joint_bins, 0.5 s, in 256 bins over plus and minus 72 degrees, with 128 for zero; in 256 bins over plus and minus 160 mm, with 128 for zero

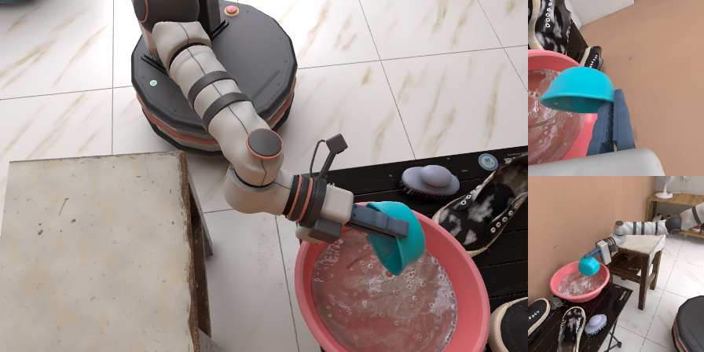R joints 38 33 48 102 -44 9, 654 -353 659, 92 37 -15, 14 7 99, 4. Torso joints 510. Camera 602 -609 1183, -24 36 -90, 81 59 3

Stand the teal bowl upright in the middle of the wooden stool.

123 132 121 163 130 109 1 128
